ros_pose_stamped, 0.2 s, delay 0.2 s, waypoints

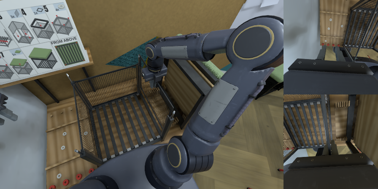R 420 -249 347, 0 -1 -100, 0 -100 1, 4. L 394 334 462, 0 0 -100, 0 -100 0, 30. Base. Camera 39 -28 881, 53 -22 -82, -38 -92 0
right_pose: {position: {x: 0.4202, y: -0.2488, z: 0.3474}, orientation: {x: 1.000, y: 0.000, z: -0.001, w: 0.003}}
right_gripper: {position: 0.0040}
left_pose: {position: {x: 0.3939, y: 0.3339, z: 0.4621}, orientation: {x: 1.000, y: 0.001, z: 0.001, w: 0.000}}
left_gripper: {position: 0.0303}
base: {forward: 0.0000, left: 0.0000, turn_left: 0.000}

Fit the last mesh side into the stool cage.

right_pose: {position: {x: 0.4194, y: -0.2495, z: 0.2778}, orientation: {x: 1.000, y: 0.001, z: 0.000, w: 0.009}}
right_gripper: {position: 0.0000}
left_pose: {position: {x: 0.3938, y: 0.3339, z: 0.4620}, orientation: {x: 1.000, y: 0.003, z: -0.003, w: -0.002}}
base: {forward: -0.0003, left: 0.0000, turn_left: 0.000}
